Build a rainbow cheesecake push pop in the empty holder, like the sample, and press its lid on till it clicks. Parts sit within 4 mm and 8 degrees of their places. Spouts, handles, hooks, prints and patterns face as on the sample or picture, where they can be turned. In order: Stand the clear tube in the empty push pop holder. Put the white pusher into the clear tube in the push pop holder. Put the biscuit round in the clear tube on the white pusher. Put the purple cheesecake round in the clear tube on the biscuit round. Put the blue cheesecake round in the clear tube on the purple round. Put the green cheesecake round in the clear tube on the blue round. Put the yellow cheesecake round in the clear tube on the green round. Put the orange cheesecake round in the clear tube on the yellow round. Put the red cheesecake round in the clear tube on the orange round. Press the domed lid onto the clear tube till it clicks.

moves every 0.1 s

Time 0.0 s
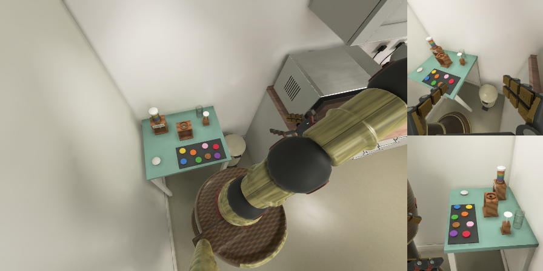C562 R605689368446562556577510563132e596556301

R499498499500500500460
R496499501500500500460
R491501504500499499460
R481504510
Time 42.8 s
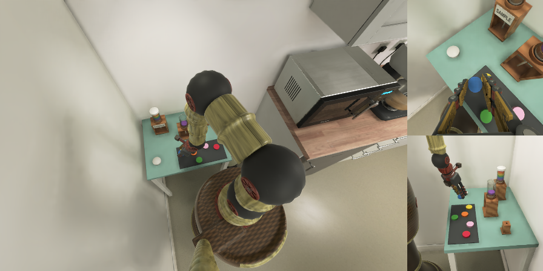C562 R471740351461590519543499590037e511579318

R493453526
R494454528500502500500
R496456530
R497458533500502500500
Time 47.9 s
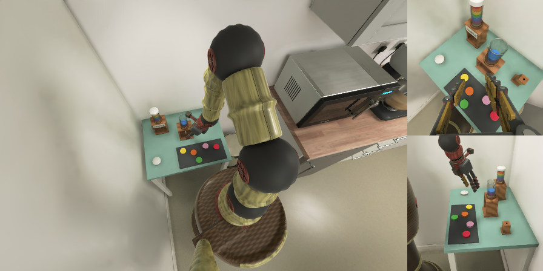C562 R488720368462590522549499587053e523557323

R517537463e502529504
R517539465499500500500
R516542466
R514541470
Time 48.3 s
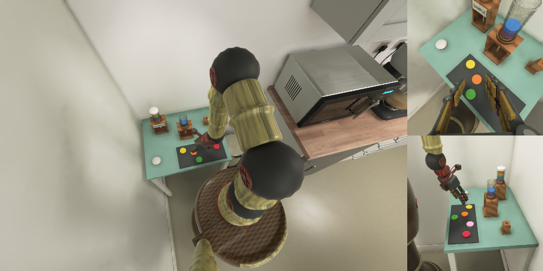C562 R494737353462590521549500587053e525569325

R513541472
R511536478
R508530484
R505521491
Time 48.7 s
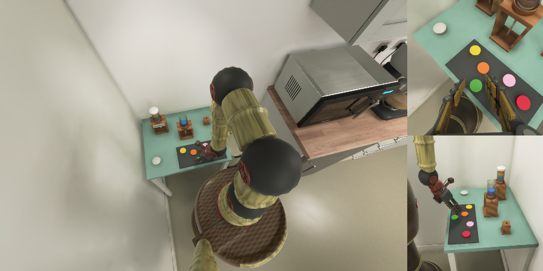C562 R498752345462590521549500587053e525585328

R502513495
R501505498
hold
hold
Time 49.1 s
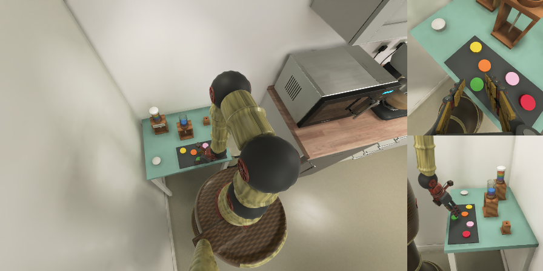C562 R499755345462590521549500587053e525588329

hold
hold
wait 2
R500498500
hold
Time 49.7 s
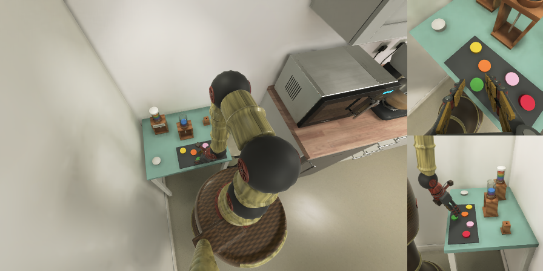C562 R498755345463590521549500587053e525588329

R501499500
hold
hold
R502503500
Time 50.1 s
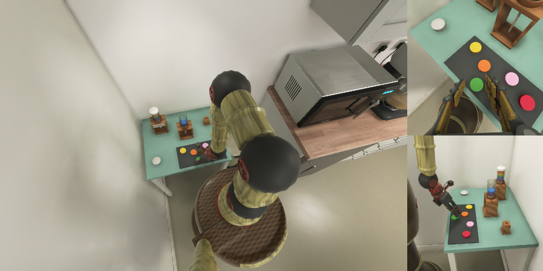C562 R499755345463590521549500587053e525588329

R504508501
R504513501
R502514501
R501511499
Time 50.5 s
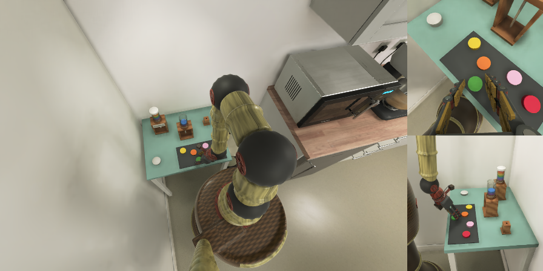C562 R500761345462590521549500587053e526594332

R501505499500500500482
R501502499
hold
R500499500
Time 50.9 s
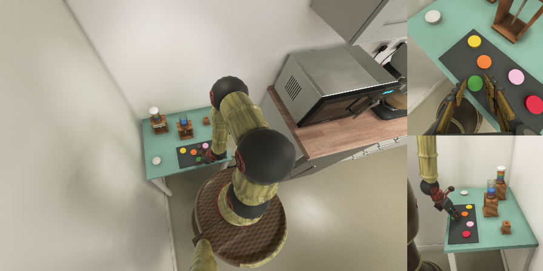C562 R500763345463590521549500587043e526596333

hold
hold
hold
hold
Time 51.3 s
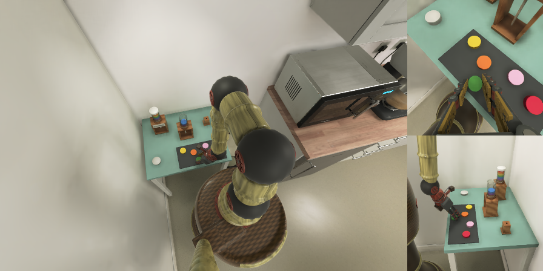C562 R500763346463590521549500587037e526596333

hold
R500493500
R500484501
R498472506
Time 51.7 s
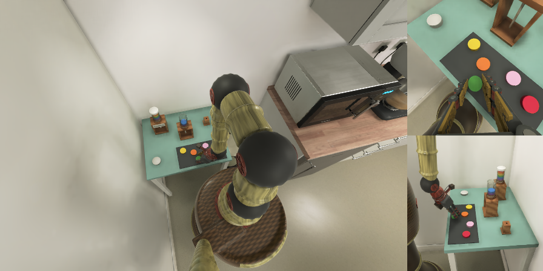C562 R499758346463590521549500587037e526593331

R495462510
R493455515
R491452519500500500500
R490453522
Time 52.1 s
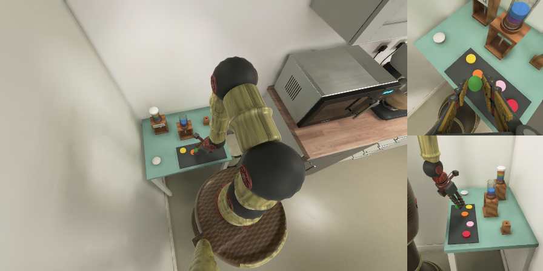C562 R496739354463590522549500587037e526576326

R489454524
R488455526
R487456528
R486459530
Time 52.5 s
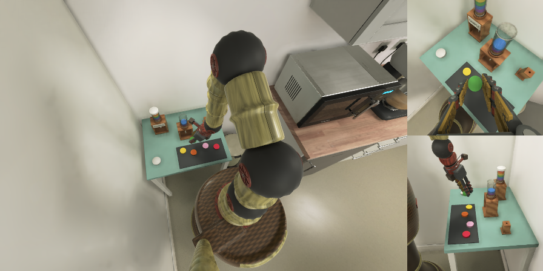C562 R490720365463590521549500587037e525559323

R485461533
R483465536
R482469538
R481476540
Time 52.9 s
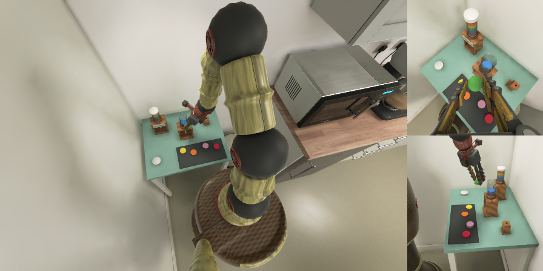C562 R482706380463590521549500587037e523549325

R481483540
R483493536501501500500
R486500529
R492504517
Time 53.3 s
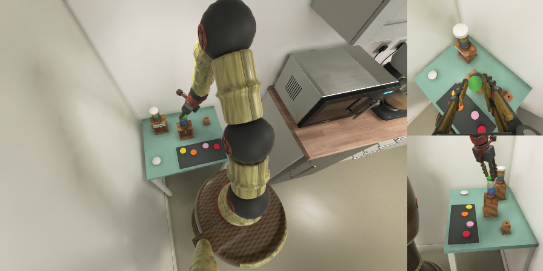C562 R476705394463591521550500587037e519550331

R496504509
hold
R501499500
hold
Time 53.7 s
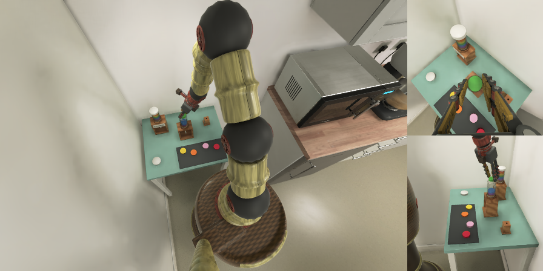C562 R475706396463590522550500587037e518552333

hold
hold
R501501499
R501503498
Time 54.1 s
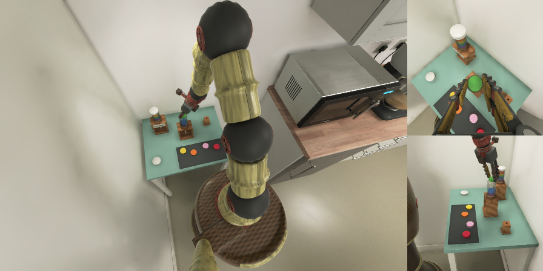C562 R475707396463590522550500587037e518552334

R501504498
R501502499500500501516
R501501499
hold
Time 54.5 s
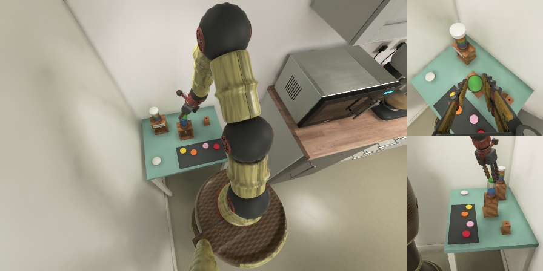C562 R475708396462590521550500587037e518553335

hold
hold
hold
hold
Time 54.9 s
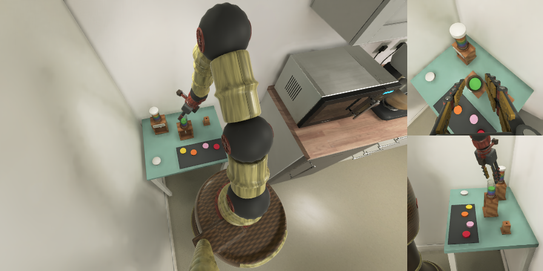C562 R475708396462590521550500587053e518553335

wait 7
R501499498
hold
hold
hold
R500494496
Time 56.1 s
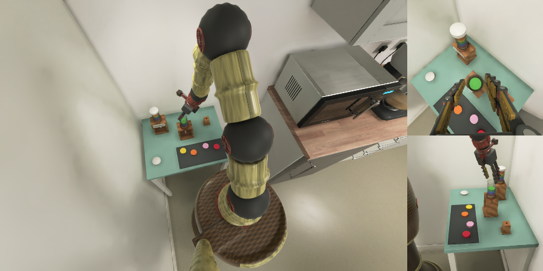C562 R475708396462590521550500587053e518553335

R500489492
R499485481
R498488469
R496499461
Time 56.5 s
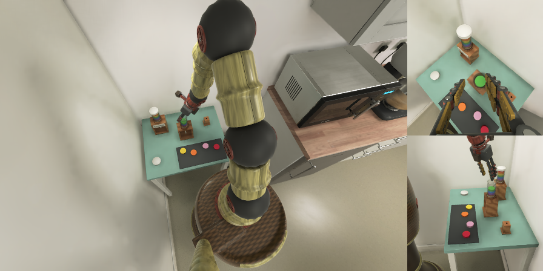C562 R474704388462590522550500587053e518548327

R496513457500499500500
R496526460
R497535466
R498541472
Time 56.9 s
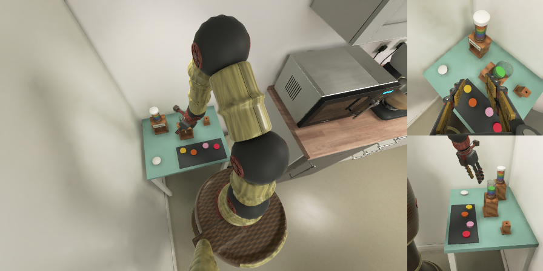C562 R472714373462590522549500587053e515554323

R499544476500500501500
R500546479
R501547483
R500546487e485541519
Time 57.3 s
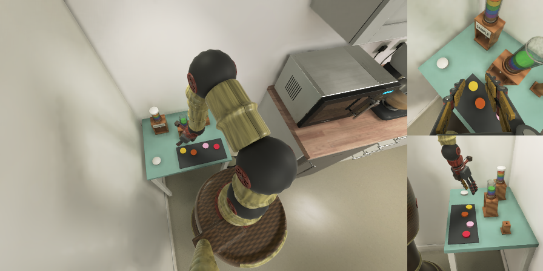C562 R471734364462590522549500587053e512572324

R500544490500499501500
R501538495
R502530497
R502519498
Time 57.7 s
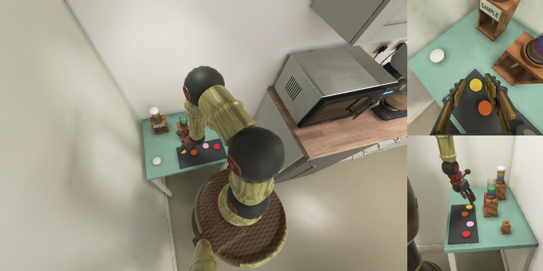C562 R471752361461590521548500588053e508587330

R502511498
hold
R501500499
hold
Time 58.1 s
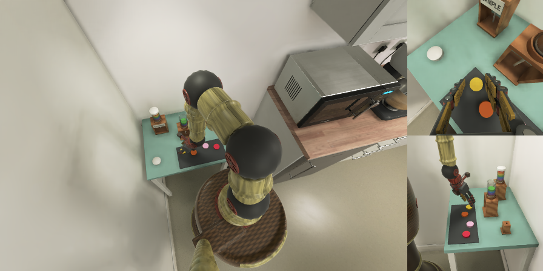C562 R471755361461590521548500588053e507590331

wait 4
R502498500
hold
hold
hold
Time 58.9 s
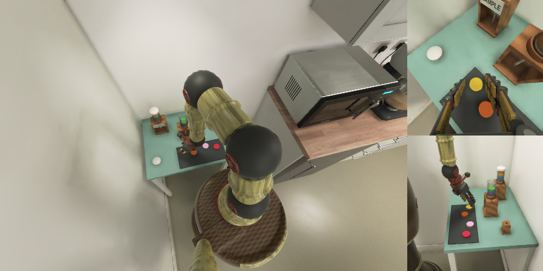C562 R471755361461590521548500588053e507590331

R502503500
R503509501
R503513501
R502513501
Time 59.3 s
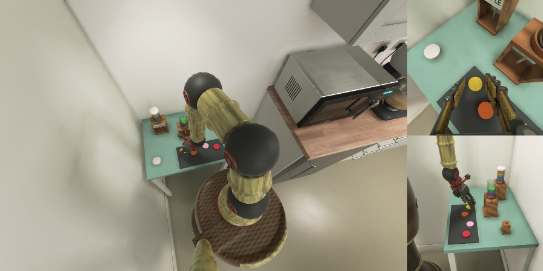C562 R472759362461590521548500588053e507594333

R501509500
R501504500501500500483
R501501499
R501500499
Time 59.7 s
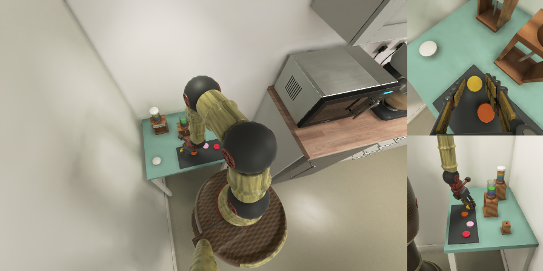C562 R472762362461590522548500588053e506597333

hold
hold
hold
hold
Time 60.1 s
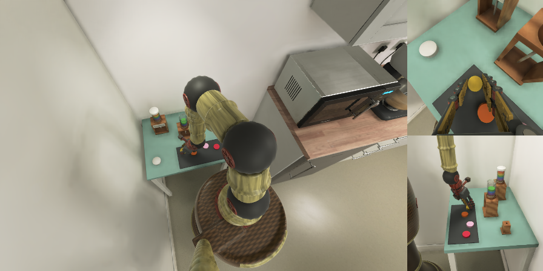C562 R472762362461590522548500588038e506597334

hold
R501499499500500500497
hold
hold
R501492499
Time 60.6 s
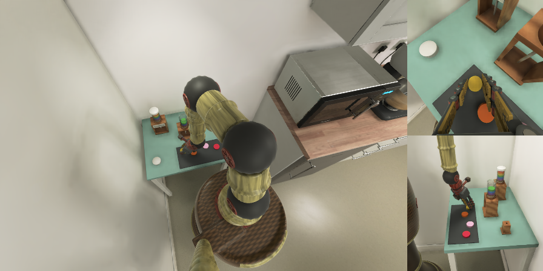C562 R472762362461590522548500588037e506597334

R501483500
R501469502
R502458503
R502450506
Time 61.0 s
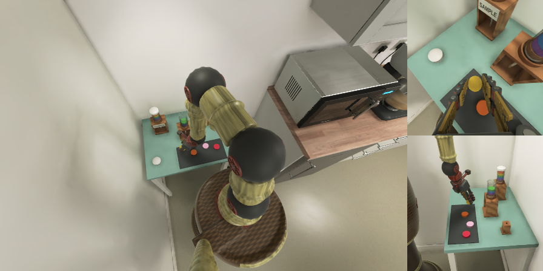C562 R472748363461590522548499588037e509586330

R502447508
R502447511499501500500
R502447514
R502448518
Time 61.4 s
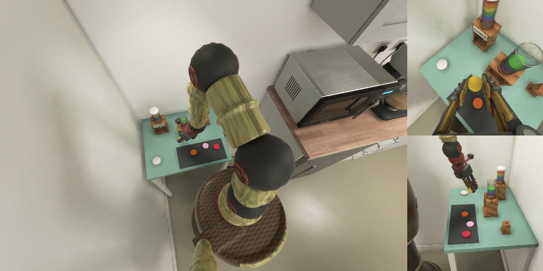C562 R472726368461590522549500587036e513567325

R503450521500500500500
R503453526
R504456531
R505465537
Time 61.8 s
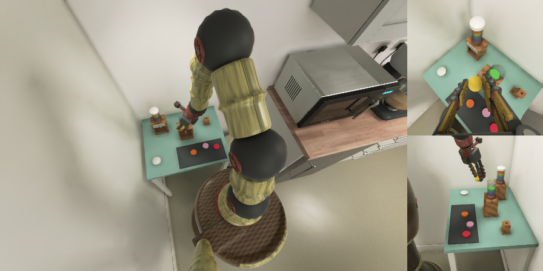C562 R473706380461590522549500587036e517551324

R505476541
R505491538
R504503531
R503508519
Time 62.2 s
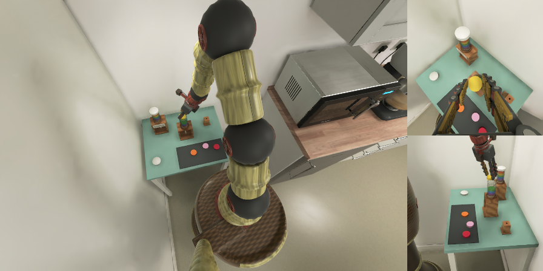C562 R475705394462590521549501587036e519550331

R502506509501501500500
R501502502
hold
hold
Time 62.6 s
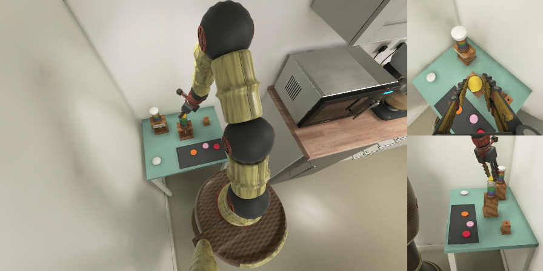C562 R475706396462590522550500587036e519552333

hold
hold
hold
R501502499
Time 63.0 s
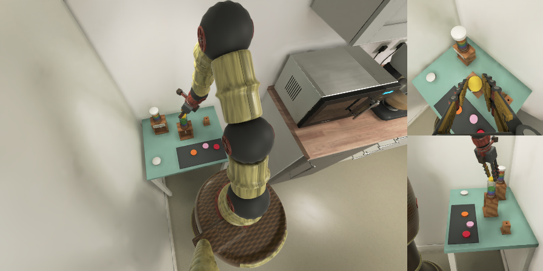C562 R475706396462590522550500587036e518552333

R501504498
R501503498
R501501499500500500516
R501501499
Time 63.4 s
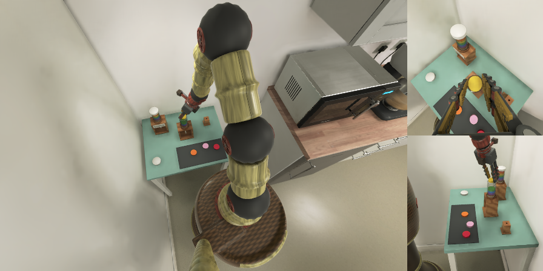C562 R475708396462590522550500587036e518553334

R501501499
hold
hold
hold
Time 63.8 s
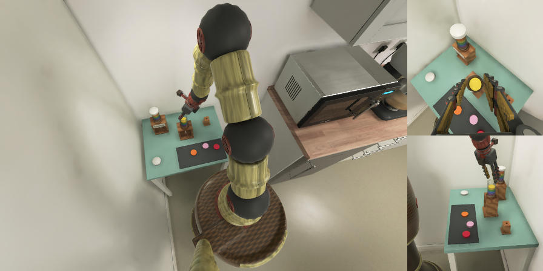C562 R475708396462590522550500587049e518553334

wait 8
R501499498
hold
hold
hold
R504494497
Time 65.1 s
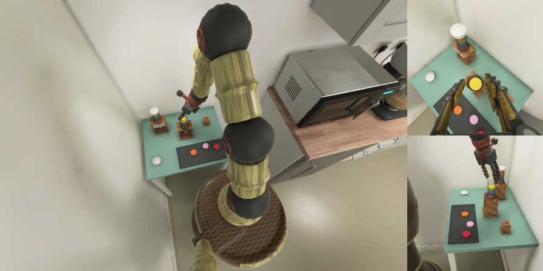C562 R475708395462590522550500587053e518553334

R508490493
R518494483
R526503473
R527517466
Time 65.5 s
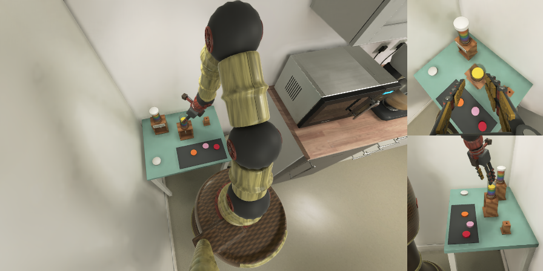C562 R483708388462590522550500587053e522551330

R523529464
R517539464
R512542465
R507544467
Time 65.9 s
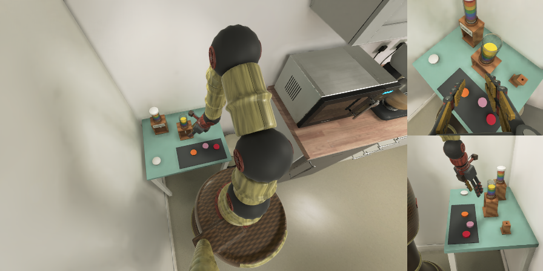C562 R490725373462590522550500587053e524561331

R504545468500499499500
R502546470
R500545473e487541517
R499540478
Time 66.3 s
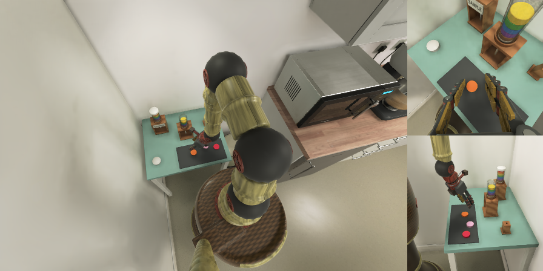C562 R490746362462590522549500587053e521578334

R498534485
R499523490
R500512494
R500504497
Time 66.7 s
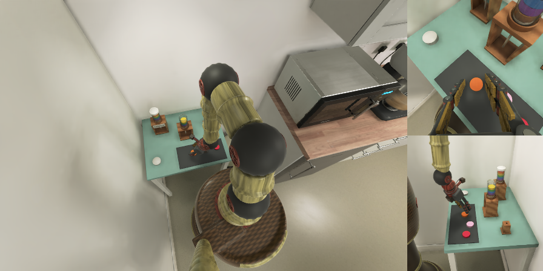C562 R490756358462590522549499587053e518589337

hold
R501499500
hold
hold
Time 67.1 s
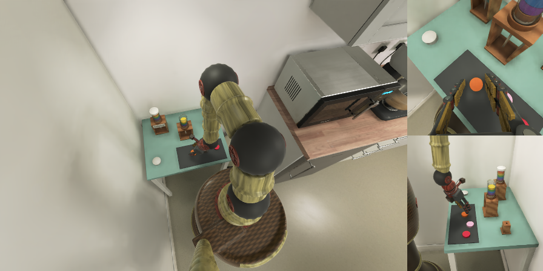C562 R489756358462590522549499587053e518589337

hold
R502503500
R503508501
R503513501
R501513501
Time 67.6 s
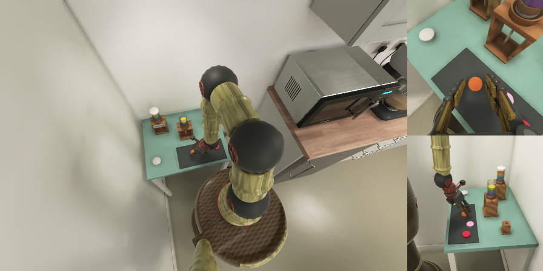C562 R490759359462590522549499587053e518593339

R501510499
R501505499500500500483
hold
R501500499
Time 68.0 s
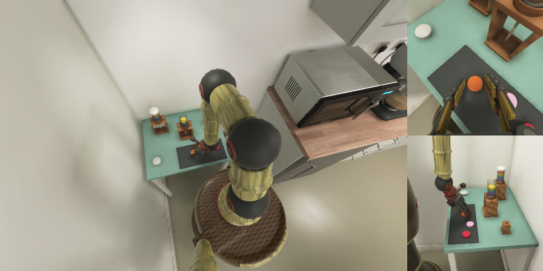C562 R490763359462590521549500587053e518596340

hold
hold
hold
hold
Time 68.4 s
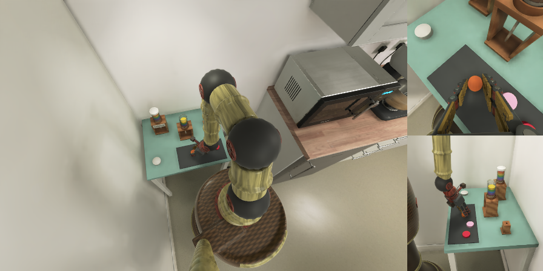C562 R490763359462590521549500587038e518597340

hold
hold
R500492500
R500483500
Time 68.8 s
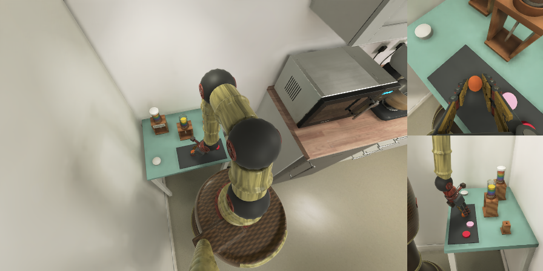C562 R490762359462590521549500587037e518596340

R500469502
R499457504
R498450507
R496447509
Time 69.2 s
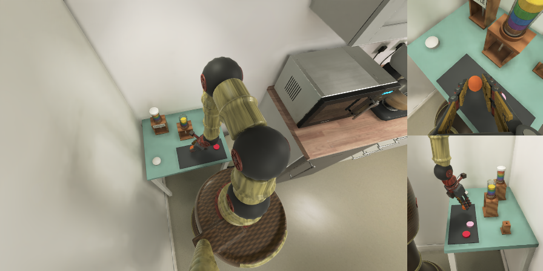C562 R489746361462590522549499587037e520580334

R495446513
R494447516
R492449520
R490451524
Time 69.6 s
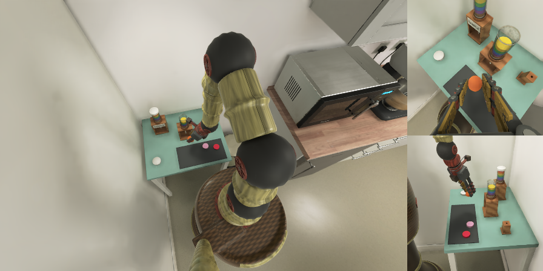C562 R487724368462590522549499587037e522560327

R489455529
R487460534
R485468539
R484477542500501500500
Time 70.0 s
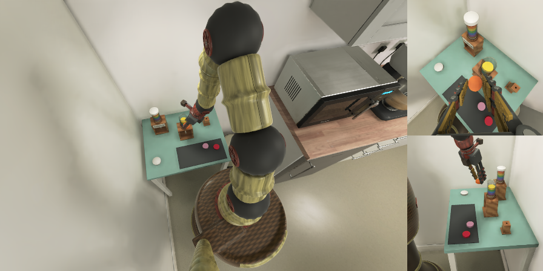C562 R481707382462590521549500587037e521549327

R485490538
R488499531
R493504519
R497505509501500501500
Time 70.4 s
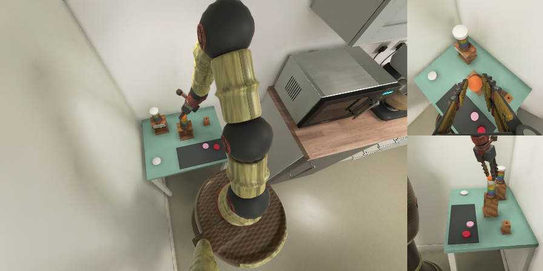C562 R475706395463590521549500587037e518551333

hold
hold
R501498499
hold
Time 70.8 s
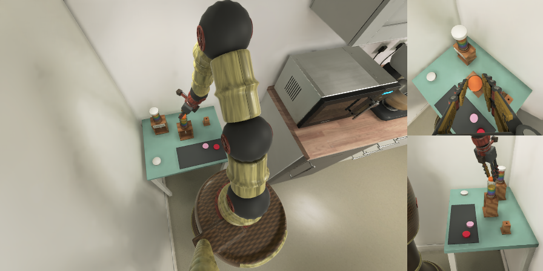C562 R475707396462590522549500587037e518552334

hold
hold
R501501499
R501503499
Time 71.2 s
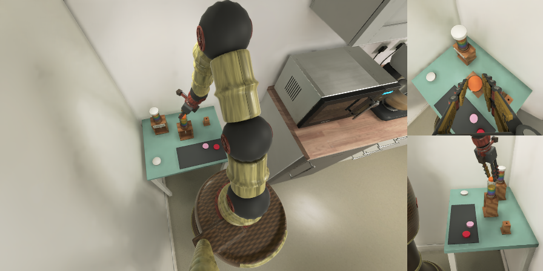C562 R475707396462590522549500587037e518552334

R501504499
R501503499500500500516
R501501498
R501500498
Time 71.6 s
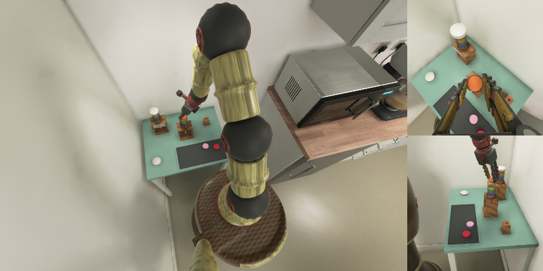C562 R475709396462590522549500587037e518553335

hold
hold
hold
hold
